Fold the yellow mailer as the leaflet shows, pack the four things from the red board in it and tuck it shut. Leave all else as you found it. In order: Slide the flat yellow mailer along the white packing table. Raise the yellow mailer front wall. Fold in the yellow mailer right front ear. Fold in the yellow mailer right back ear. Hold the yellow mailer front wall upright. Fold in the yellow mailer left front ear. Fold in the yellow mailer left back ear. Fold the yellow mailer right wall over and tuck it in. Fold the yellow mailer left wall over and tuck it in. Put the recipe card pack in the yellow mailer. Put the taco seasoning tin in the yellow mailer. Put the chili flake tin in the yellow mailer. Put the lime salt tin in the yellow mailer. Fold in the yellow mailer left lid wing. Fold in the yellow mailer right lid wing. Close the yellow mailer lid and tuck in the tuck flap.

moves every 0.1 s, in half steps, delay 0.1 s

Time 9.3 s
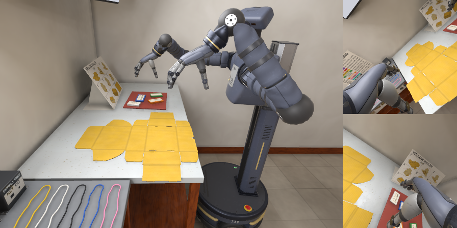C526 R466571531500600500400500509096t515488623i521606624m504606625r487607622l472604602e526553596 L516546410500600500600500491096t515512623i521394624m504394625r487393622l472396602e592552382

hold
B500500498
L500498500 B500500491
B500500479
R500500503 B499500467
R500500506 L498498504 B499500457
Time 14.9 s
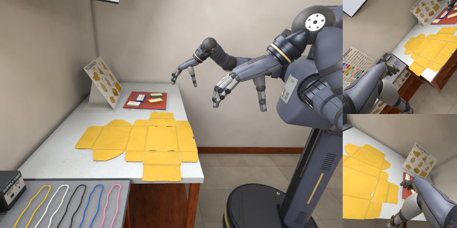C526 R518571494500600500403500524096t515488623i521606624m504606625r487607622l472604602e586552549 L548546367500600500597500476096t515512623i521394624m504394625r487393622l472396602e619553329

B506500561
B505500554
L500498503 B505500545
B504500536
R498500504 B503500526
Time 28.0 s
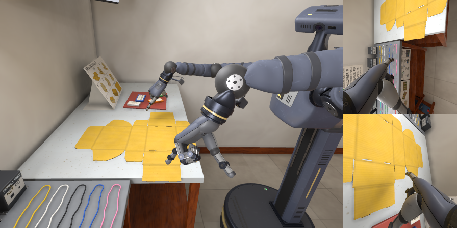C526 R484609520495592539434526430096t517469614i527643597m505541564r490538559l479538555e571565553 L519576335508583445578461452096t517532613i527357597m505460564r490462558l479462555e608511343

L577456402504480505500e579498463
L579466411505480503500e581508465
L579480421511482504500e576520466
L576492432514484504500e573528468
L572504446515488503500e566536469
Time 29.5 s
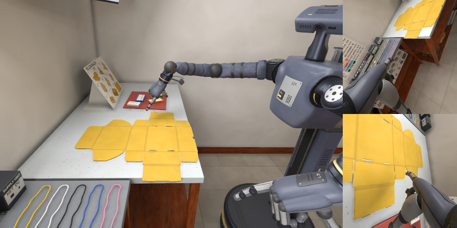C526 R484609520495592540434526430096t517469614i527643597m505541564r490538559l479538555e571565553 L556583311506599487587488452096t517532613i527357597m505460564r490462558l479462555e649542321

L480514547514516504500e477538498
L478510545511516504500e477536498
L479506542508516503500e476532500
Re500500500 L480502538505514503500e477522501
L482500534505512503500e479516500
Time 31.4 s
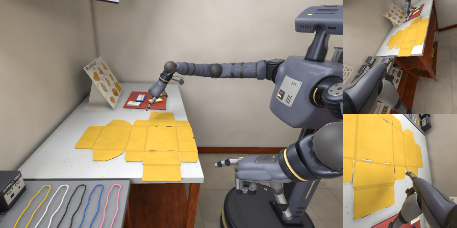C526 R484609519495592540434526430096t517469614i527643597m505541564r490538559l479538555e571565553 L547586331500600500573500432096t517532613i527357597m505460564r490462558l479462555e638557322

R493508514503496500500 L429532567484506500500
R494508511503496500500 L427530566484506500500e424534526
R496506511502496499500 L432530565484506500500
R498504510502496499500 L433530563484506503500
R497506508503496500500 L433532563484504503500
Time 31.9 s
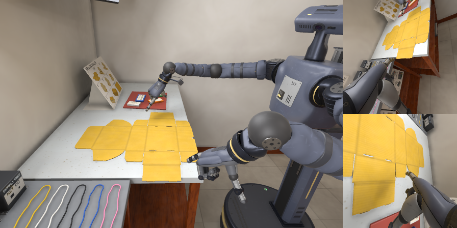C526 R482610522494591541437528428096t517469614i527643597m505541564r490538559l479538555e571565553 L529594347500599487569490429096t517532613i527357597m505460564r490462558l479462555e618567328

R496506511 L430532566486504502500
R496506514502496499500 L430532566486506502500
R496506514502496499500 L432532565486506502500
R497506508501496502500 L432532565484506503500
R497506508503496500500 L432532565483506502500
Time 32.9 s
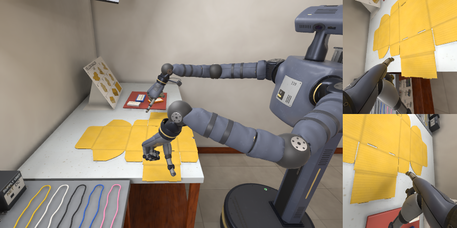C526 R480614528491589544443531424096t517469614i527643597m505541564r490538559l479538555e570566552 L490612382496591459562470428096t517532613i527357597m505460564r490462558l479462555e579573361

R500500503
R500498497 L502500496
hold
hold
R500500503
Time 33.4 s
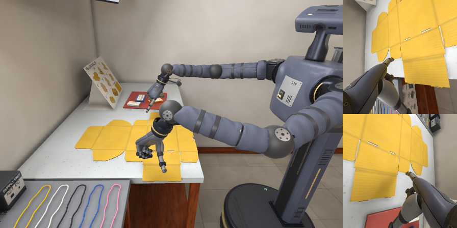C526 R480614529491589544443531424096t517469614i527643597m505541564r490538559l479538555e570566552 L485614386494589456562468428096t517532613i527357597m505460564r490462558l479462555e576572368

R501500502
R503510497 L500512500
R502532493 L502534499
R500544494 L502544499
R500542497 L500540497
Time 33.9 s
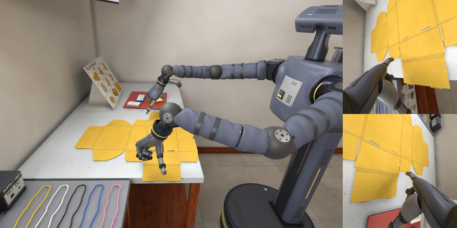C526 R480617529490590544443531424096t517469614i527643597m505541564r490538559l479538555e571567552 L485617386494590456562468428096t517532613i527357597m505460564r490462558l479462555e576574368

R500532497 L499530498
R502524499 L500524500
R500516500 L502516499
hold
R500504500502500499500 L499504498
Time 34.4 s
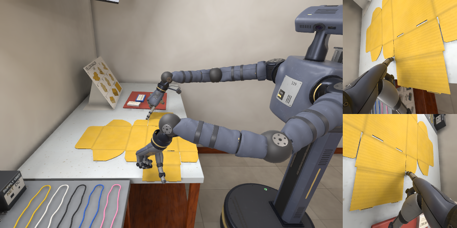C526 R480626528490590543443531424096t517469614i526644596m505541564r490538559l479538555e571571551 L485625386494590456562469428096t517532613i526356596m505460564r490462558l479462555e577578369

Ri501500501 Li502501502
Ri502498503 Li502502503
R504504499500500497500 L506504500500500497500
R516506497499500493500i503497503 L515506503502500493500i502503503
R524506497496498490500 L524506500504502489500i503503503
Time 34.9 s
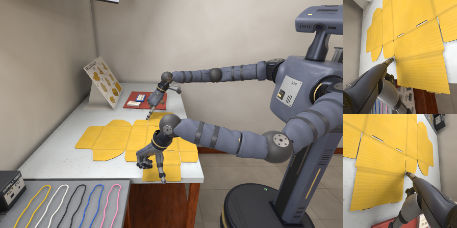C526 R480626528491590543443531424096t517469614i526644597m505541564r490538559l479538555e571571551 L486625386494590457562469427096t517532613i526356597m505460564r490462558l479462555e577578368

R530506501494498487500i505498501 L528506499505502488500i504502502
R533506501494498484500i506498501 L532506494507502486500i505502502e507496483
R535506501496496483500i506498501 L536506493507504483500i505502501
R538506499494496481500 L537506491507504481500i506501501
R543506497493496480500i504498502 L542506493509504479500i504502501
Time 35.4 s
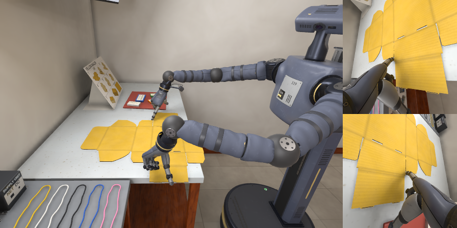C526 R488626527500593537448531421096t517469614i528643596m505541564r490538559l479538555e573572554 L493626386502593463557469424096t517532613i527356596m505460564r490462558l479462555e579578364

R544506499493496480500i503497504 L543506492509504479500i503502502
R544506499494496478500i501495507e509496513 L543506495507504481500i501503503
R544504496496496483500i500495507 L543504495504502483500i500503504
R544506496i499495506 L543504495501502489500i498503504
R543506497502498493500i499497503 L543504495i498504505
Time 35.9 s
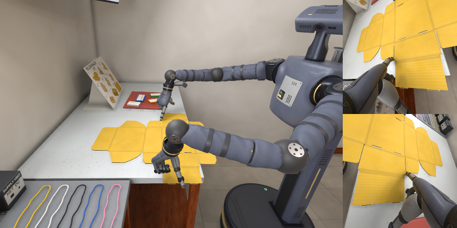C526 R500626526513595529454532417096t517469614i527642599m505541564r490538559l479538555e576572559 L505626384516594471551467421096t517532613i528356596m505460564r490462558l479462555e583579360

R541506499i502504495 L540506494i498504506
R534508500i504505493 L533506495i500505506
R528508499i507505493 L527506498i503506507
R519504497i508504493 L520506499i506506507
Ri509504493 L511506498i510503503
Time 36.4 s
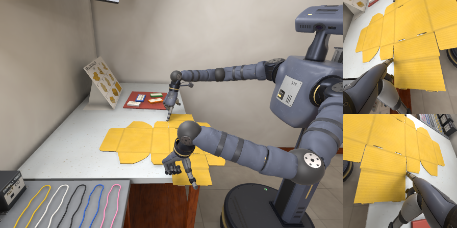C526 R510627526515595529455533417096t517469614i526645595m505541564r490538559l479538555e582574566 L514626383517594472550467420096t517532613i523357598m505460564r490462558l479462555e590582352

R499492498i507504493 L503496497i512498496
R492470499i504504493 L495476497i512496494
R490464498i498505493 L492470499i507496494
R494480500i494502497 L494480500i497495493
R500496503i495499502 Li492496496
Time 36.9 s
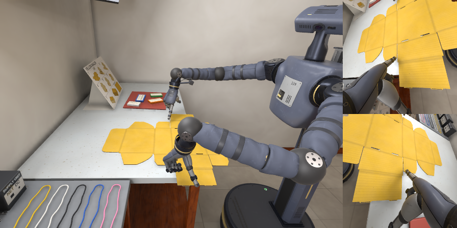C526 R509622526516594530456534417096t517469614i531649589m505541564r490538559l479538555e581572566 L514622382518594471550466420096t517532613i536356596m505460564r490462558l479462555e589580352

Ri497497505 L500500500500500500500i492497498
Li495499499
Ri499498502 Li498502503e500490494
Li499503503e500474487
Ri500498502 L500498500e498468486
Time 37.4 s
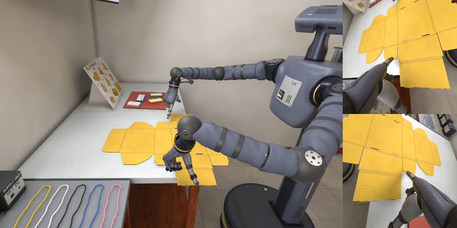C526 R509621526516594530456534417096t517469614i527646594m505541564r490538559l479538555e581572566 L514622382518594471550466420096t517532613i527354594m505460564r490462558l479462555e589579352

Le498466486
Le501466486
Le498464489
Le498468491
hold
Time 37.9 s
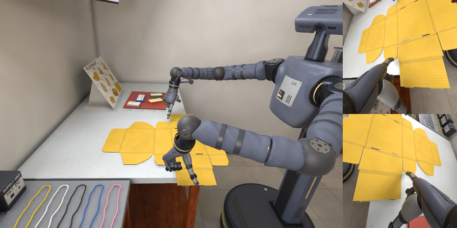C526 R509621526516594530456534417096t517469614i527644596m505541564r490538559l479538555e581572566 L514621382518594471549465420096t517532613i527357597m505460564r490462558l479462555e588569348

hold
hold
R511458498498500501500 L500466503t499481509i497518517m500500522r500502520l502505513
R527426495497502503500 L498436513503504500500t498474510i494542527m499467556r498476555l501496540
R559448491491504505500 L492446536505512503500t498477508m499443556r497442559l496464553
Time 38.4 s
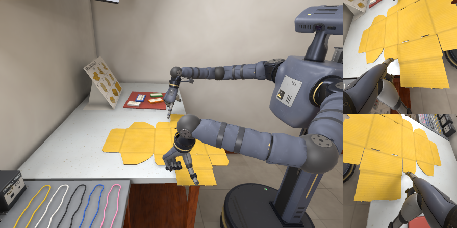C526 R510618526516594530456534417096t517469614i527644596m505541564r490538559l479538555e581571567 L514619382518594471550466420096t517528616i526360601m505461569r490464563l479464557e588566348

R589492487487506509500e570502569 L484476561507518505500t499485504i497528512m499445534r498447538l491440537
R600518485484506509500 L479494576508522506500i499512504m499472508l493447511
R603524482482506507500 L477504578510524505500m500492501r500486500l497477498
R602526480484506509500 L480510575510524505500m500498500l500490497
R601526479484506509500 L481510572509524508500e476508539
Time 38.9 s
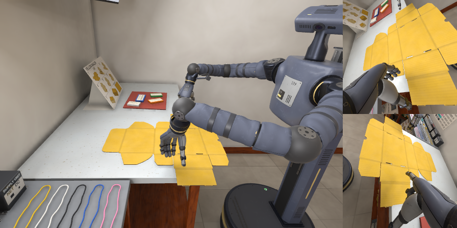C526 R532614522509598518450520416096t517469614i527644596m505541564r490538559l479538555e599570583 L509612399510596475536473411082t515501626i521403626m504405626r488410621l473408608e581566356

R602526480482506507500 L481510572509524508500e473502542
R602526483484506509500 L479510574510524505500
R602528483484506509500 L477508578511524506500
R599532480484506509500 L479508576509522508500
R588544474482506510500 L480510575509522508500
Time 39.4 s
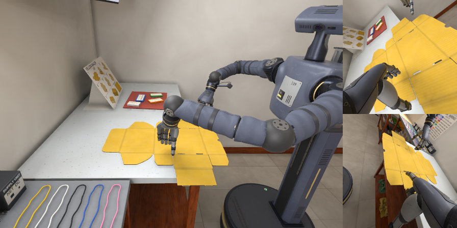C526 R560622516500600503444503417096t517469614i527644596m505541564r490538559l479538555e624564595 L503615420499599483515484403083t515502624i521404626m504404625r487404621l473405607e574568369

R575558467481506511500 L481512572510524505500
R558564466481506511500 L482518558507520505500
R542566466484506512500 L487524543507514505500
R527562466486506512500e505554490 L493528525
R511556470488508510500 L497526508501502502500
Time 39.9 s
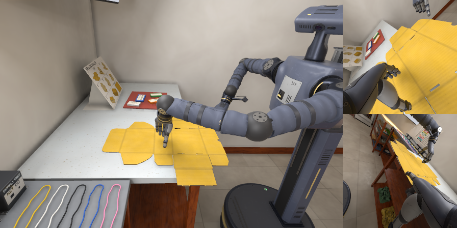C526 R578637507489599487439483422096t517469614i527644596m505541564r490538559l479538555e633563597 L498619438492599492497492400083t515502624i521404626m504404625r487404621l473405607e569570385

R495544467492508507500 L498526501
R483526456495506504500 L501526502
R472512450497506503500 L500526500
R468504448500506503500 L499526498
R480500465 L500528497
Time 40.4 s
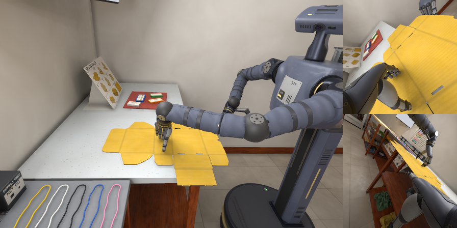C526 R576647496483596480436474428096t517469614i527644596m505541564r490538559l479538555e632582592 L497625439491599494496493400083t515502624i521404626m504404625r487404621l473405607e569573388

R491500487 Li501499500
L499528498
hold
hold
R496502501 L499526498i501499499
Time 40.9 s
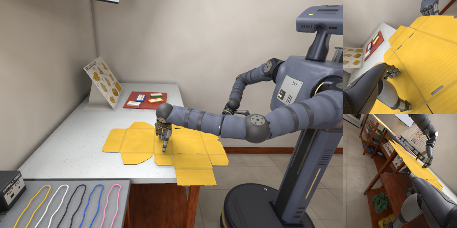C526 R574647491481596481435474429096t517469614i527644596m505541564r490538559l479538555e629587589 L497625439491600496496496400083t515502624i521405626m504404625r487404621l473405607e569574388

R494488500500500497500
R491454492503498495500
R485428489506494495500
R479418494508490493500i499500500 Li501499501
R476416503509488492500
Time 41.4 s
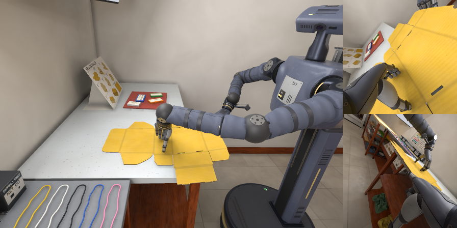C526 R572636490485597484437478426096t517469614i527643597m505541564r490538559l479538555e625584590 L497625440491600496496496400083t515502624i521405624m504405625r487404621l473405607e569574388

R473416505509488492500 Li501499501
R471418504508494491500i499501498
R469418501508500491500i499502497 Li501498500
R466418498509504492500i499503496
R458422497509504492500i500503497
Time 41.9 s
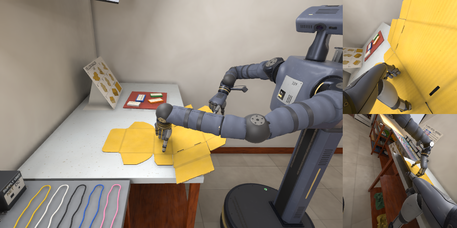C526 R566613491493599492440489421096t517469614i526643597m505541564r490538559l479538555e613575589 L497625439491600496496496400083t515502624i521405625m504404625r487404621l473405607e569574388

R451426498509502492500i500501500
R445430500509500492500i501499502
R439434500509498492500i501498503 Li502498500
R432440501509496492500
R429444501509496492500i500502497e439470457
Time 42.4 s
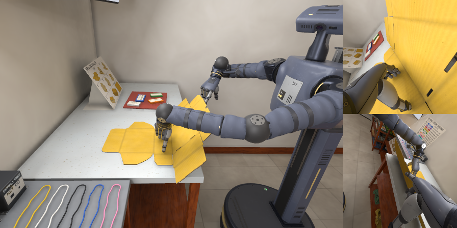C526 R553593491500600501440501420096t517469614i528642599m505541564r490538559l479538555e596571581 L497625439491600496496496400083t515502624i521404625m504404625r487404621l473405607e569574388

R428446499509498492500i498505493e443466459
R439456500508498493500i496505493 Li502499500
R466478500i495505493
R501508502498502501500i495505493
R542540503492504507500i496505493
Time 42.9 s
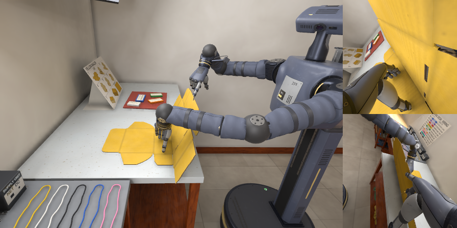C526 R541583490505600507442509419096t517469614i525643597m505541564r490538559l479538555e584565572 L497625439491600497496496400084t515502624i521403625m504404625r487404621l473405607e569574388

R569564504489506509500i498505493
R578576504487506509500i502505493
R572580501487504509500i506505493
R564586500488504508500i508504493
R554592501488502508500i509504493
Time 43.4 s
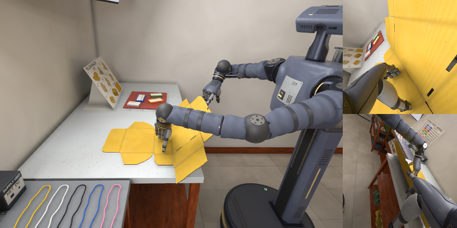C526 R561603490496600496438494422096t517469614i529648590m505541564r490538559l479538555e604573585 L497625439491600496496496400083t515502624i521404625m504404625r487404621l473405607e569574388

R544600502487496509500i505503494 Li501499501
R534604502487496509500i499500500
R530604501488504508500i494497506
R526600496488510508500 L503514500
R520590499491512508500i496497504 L512482505493494498500e503488473
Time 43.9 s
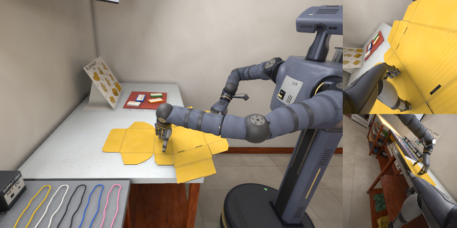C526 R570628490488598486438481424096t517469614i529647592m505541564r490538559l479538555e619578590 L497625439491600496496496400083t515502624i521404626m504404625r487404621l473405607e569574388

R514576504492510507500i498497504 L526460515496488498500i502499499
R511560506494506505500 L547464523502480496500i500500499
R508544509 L562490526508474491500i499501499
R501524504500500503500 L561512524509472489500
L550522521508478491500
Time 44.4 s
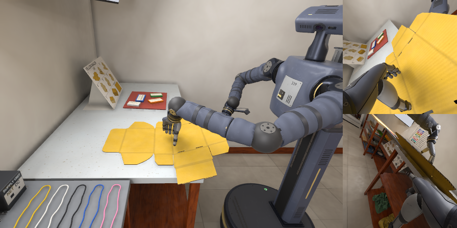C526 R574645491483597481435474429096t517469614i527644597m505541564r490538559l479538555e628586590 L509620445497600497513498401083t515502624i522404625m504404625r487404621l473405607e572575376

L529528512503488495500
L510532505502496499500
R501500502 L503534503
L500528500
Ri500501498 L500524497
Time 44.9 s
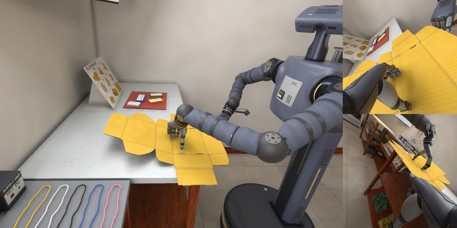C526 R574645491482597481435474428096t517469614i527643597m505541564r490538559l479538555e629586589 L514626448499600501521501402083t515503624i521404625m504406625r487404621l473405607e576580372

Ri501503495 Lm500498501
Ri501504493 L500524497m500497501
Ri500503495 Lt501498500
Ri499501498
Ri499499502 Lm499496501
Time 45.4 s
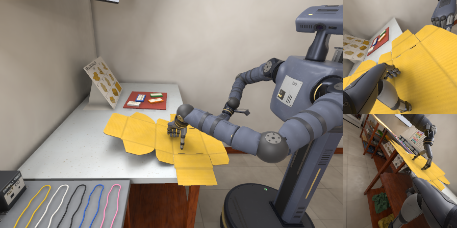C526 R574645491482597481435474428096t517469614i527645593m505541564r490538559l479538555e629586589 L514626448499600501521501402083t515504624i521404625m504406624r487404621l473405607e576580372

R496490501i498495507 Lt501497501m499495502
R495470504500500497500
R492452507503498495500i497495506
R487444506508496493500 Lm499494502
R480442504509496492500i498503497
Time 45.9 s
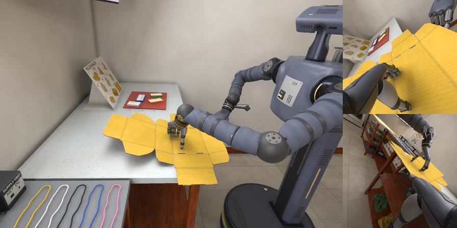C526 R573636492485598484436478426096t517469614i526636605m505541564r490538559l479538555e625581591 L514626448499600500521501402083t514503624i521404625m504406626r487404621l473405607e576580372

R473442502509498489500i498510490 Lt502497500
R466444500512498487500i498513485 Lm500493500
R459448501515498487500i498512485e443486486 Lm501493500
R454452502517498486500i499508488
R447456503514496485500i500506491 Lt502496501m501493500
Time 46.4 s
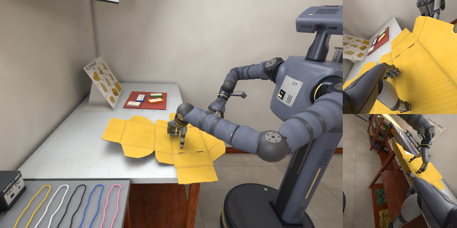C526 R567623494494600495437493423096t517469614i526645595m505541564r490538559l479538555e616577590 L514625448499600500521500402083t514503624i521404625m503405626r487404621l473405607e576580372

R440464504514494485500i501504494
R436472505515492487500i500502497 Lt503496502m501493500
R433480502515492490500i497500500
R430490502513492491500i493499502
R430502502512492490500i490498502 Lt502498500m501495500
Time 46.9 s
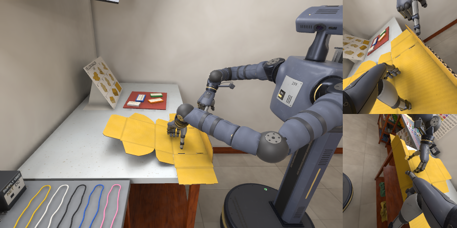C526 R552615495506599510444512418096t517469614i530644596m505541564r490538559l479538555e600576582 L514626447499600500522501402083t515501625i521404625m504403625r487404621l473405607e576580372

R433516502509492492500i487498503 Lt501499500i500501500m501499500
R444520503507492496500i487497502 Lt500495501i500504501m500502501
R469514503 Lt500489501i500506501m500505500
R501504502500504500500i496499500 Lt500491501i500504501m500504501
R541494502494514502500i500501499 Lt501490501
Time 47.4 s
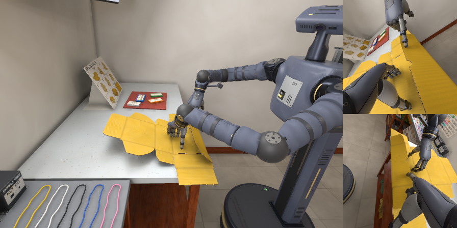C526 R541617496509598517452519415096t517469614i522642598m505541564r490538559l479538555e590577574 L514626448499600500522501402082t514502625i521407626m503403625r487404621l473405607e576580372

R572492501488518508500i506501499 Lt501491501
R587502499484518512500i513501499
R581514504485512510500i514500499 Lt500492501
R560524520491504505500
R533526541499496498500i498500501
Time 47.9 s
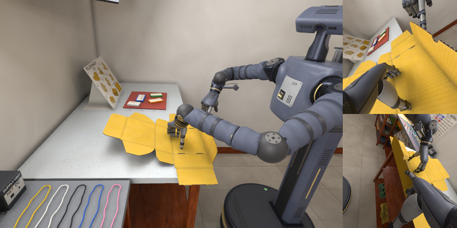C526 R560617496502600504441504420096t517469614i535644596m505541564r490538559l479538555e605576585 L514626448499600501521501402082t514502625i521407626m503404625r487404621l473405607e576580372

R502520564509488492500i492500501
R482514579516482488500i492500501
R475512585518480487500
R479510571516482488500i498500500
R487506537
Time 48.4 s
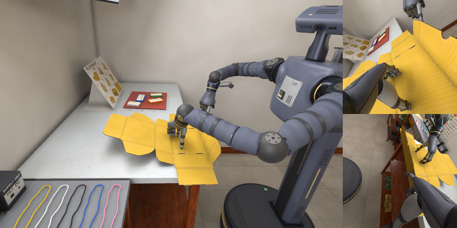C526 R560622516508598516453518414096t517469614i528644597m505541564r490538559l479538555e615569592 L514626448499600501522501402082t514502625i521407626m503404625r487404621l473405607e576580372

hold
hold
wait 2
R496504498
R493504498
R494504500
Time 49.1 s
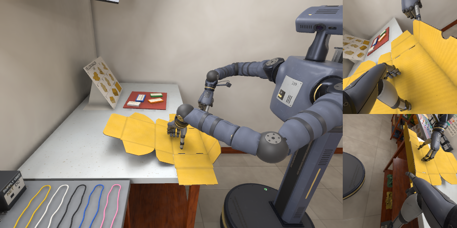C526 R559622519509598518455520413096t517469614i527644597m505541564r490538559l479538555e615569592 L514626448499600501522501402082t514502625i521407626m503404625r487404621l473405607e576580372

hold
hold
R470496508503494497500
R442490513507488496500
R433488505507484496500e444508472
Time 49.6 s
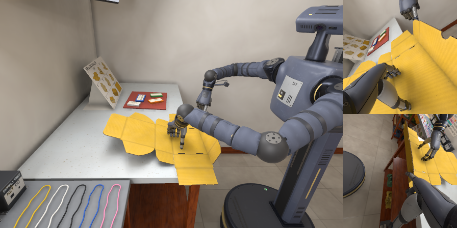C526 R555621520509598520458522412096t517469614i527644597m505541564r490538559l479538555e613569591 L514626448499600501522501402082t514502625i521407626m503404625r487404621l473405607e576580372

R436488497506484498500
R439490487502482499500
R442492479500478500500i497501497
R446492468500476500500i495503495
R451494458500474500500i494505493
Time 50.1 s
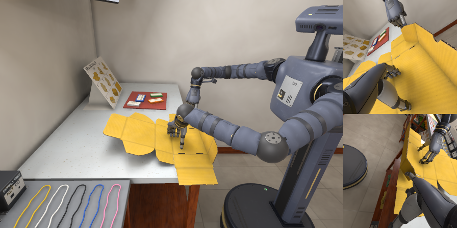C526 R539618518506597525476526406096t517469614i528641598m505541564r490538559l479538555e598573582 L514626448499600501522501402082t514502625i521407626m503404625r487404621l473405607e576580372

R461498449500470500500i495506492
R473502444500468500500i497503497
R484508442500466500500i501499503
R494518444500464500500i506495507
R505530448500466500500i511494507
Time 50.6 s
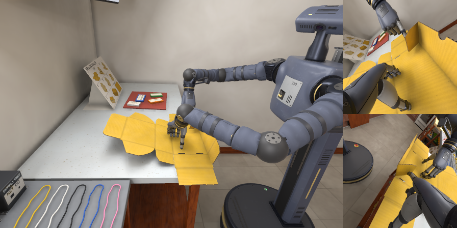C526 R531618503499597526506526403096t517469614i523645595m505541564r490538559l479538555e584575569 L514626448499600501522501402082t514502625i521407626m503404625r487404621l473405607e576580372

R513534457500470500500i512493507
R509524477500482500500i510496503
R501510502500494500500i504500499
R494506545i498505493
R484500588i492508490
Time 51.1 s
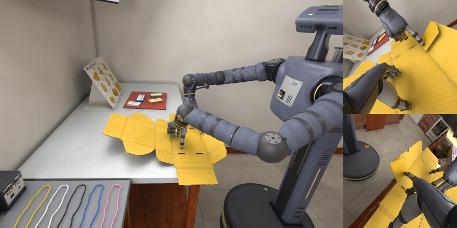C526 R533623497494597524523525406096t517469614i533640600m505541564r490538559l479538555e581578563 L514626448499600501521501402082t514502625i521407626m503404625r487404621l473405607e576580372

R471496604501504502500i487509489e527478543
R459494599500510500500i489505494
R437490583502520499500i499498503
R417490566502528499500i505495507
R405494556500532503500i506495506
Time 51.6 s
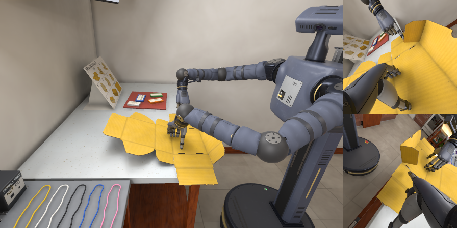C526 R522621523497597525512525404096t517469614i522647592m505541564r490538559l479538555e586574571 L514626448499600501522501402081t514502625i521407626m503404625r487404621l473405607e576580372

R402500548498532507500i503497503
R400514531497528515500
R401530511497520521500
R416536488496514522500
R435532471497510518500
